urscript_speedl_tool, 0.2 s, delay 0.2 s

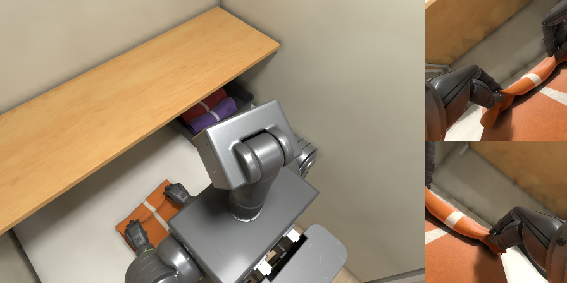R -162 1034 435, -60 70 39, -51 -71 48, 0, tips 13 29 104, 18 42 106, 3 42 107, -10 39 103, -24 40 92. L -260 1029 312, -35 70 63, 44 71 -55, 0, tips 14 -29 104, 18 -43 106, 3 -40 106, -11 -38 102, -23 -40 92. Base. Camera 1078, 2 83 56, 100 -3 0

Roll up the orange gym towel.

speedl(in_tool([0.001, -0.010, 0.016, 0.09, 0.00, 0.00]), a=5) # right
rq_move(255) # right
set_thumb([0.000, 0.000, 0.000]) # right
set_index([0.000, 0.000, 0.000]) # right
set_middle([0.000, 0.000, 0.000]) # right
set_ring([0.000, 0.000, 0.000]) # right
set_little([0.000, 0.000, 0.000]) # right
speedl(in_tool([-0.005, 0.010, 0.027, -0.13, 0.05, 0.00]), a=5) # left
rq_move(253) # left
set_thumb([0.000, 0.000, 0.000]) # left
set_index([0.000, 0.000, 0.000]) # left
set_middle([0.000, 0.000, 0.000]) # left
set_ring([0.000, 0.000, 0.000]) # left
set_little([0.000, 0.000, 0.000]) # left
set_base([0.000, 0.000, 0.00])
